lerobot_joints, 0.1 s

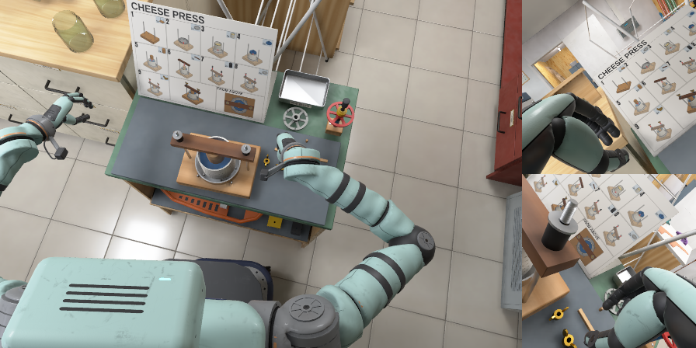R joints 44 59 -39 125 74 -94 86, 464 -181 160, -4 8 -100, 99 14 -3, 19, tips 13 16 105, 13 60 106, 5 36 62. L joints 18 71 -12 110 72 -39 34, 537 331 204, 37 -28 -89, -89 17 -42, 15, tips 13 -25 104, 18 -53 105, 4 -53 105. Torso joints 258. Base. Camera 132 -151 1069, 29 2 -96, 6 -100 0
{"right_j1.pos": 44.3, "right_j2.pos": 58.9, "right_j3.pos": -38.8, "right_j4.pos": 124.7, "right_j5.pos": 73.6, "right_j6.pos": -93.8, "right_j7.pos": 85.5, "right_grip.pos": 24, "right_thumb_x.pos": 12.8, "right_thumb_y.pos": 16.5, "right_thumb_z.pos": 104.6, "right_index_x.pos": 12.9, "right_index_y.pos": 59.9, "right_index_z.pos": 105.7, "right_middle_x.pos": 5.3, "right_middle_y.pos": 36.4, "right_middle_z.pos": 62.4, "left_j1.pos": 18.0, "left_j2.pos": 70.9, "left_j3.pos": -12.0, "left_j4.pos": 109.8, "left_j5.pos": 71.7, "left_j6.pos": -38.9, "left_j7.pos": 33.9, "left_grip.pos": 19, "left_thumb_x.pos": 12.9, "left_thumb_y.pos": -25.3, "left_thumb_z.pos": 104.1, "left_index_x.pos": 17.7, "left_index_y.pos": -53.1, "left_index_z.pos": 105.1, "left_middle_x.pos": 3.6, "left_middle_y.pos": -53.2, "left_middle_z.pos": 105.3, "t1.pos": 258.4, "forward.pos": 0.0, "left.pos": 0.0, "turn_left.pos": 0.0}

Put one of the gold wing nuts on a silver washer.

{"right_j1.pos": 39.2, "right_j2.pos": 56.0, "right_j3.pos": -42.3, "right_j4.pos": 124.1, "right_j5.pos": 62.2, "right_j6.pos": -97.1, "right_j7.pos": 94.8, "right_grip.pos": 19, "right_thumb_x.pos": 12.8, "right_thumb_y.pos": 19.5, "right_thumb_z.pos": 104.6, "right_index_x.pos": 12.9, "right_index_y.pos": 58.9, "right_index_z.pos": 105.7, "right_middle_x.pos": 5.3, "right_middle_y.pos": 37.4, "right_middle_z.pos": 62.4, "left_j1.pos": 18.1, "left_j2.pos": 71.0, "left_j3.pos": -12.0, "left_j4.pos": 109.8, "left_j5.pos": 71.7, "left_j6.pos": -39.0, "left_j7.pos": 34.0, "left_grip.pos": 19, "left_thumb_x.pos": 12.9, "left_thumb_y.pos": -25.2, "left_thumb_z.pos": 104.1, "left_index_x.pos": 17.7, "left_index_y.pos": -53.2, "left_index_z.pos": 105.1, "left_middle_x.pos": 3.6, "left_middle_y.pos": -53.3, "left_middle_z.pos": 105.3, "t1.pos": 257.8, "forward.pos": 0.0, "left.pos": 0.1, "turn_left.pos": 0.0}
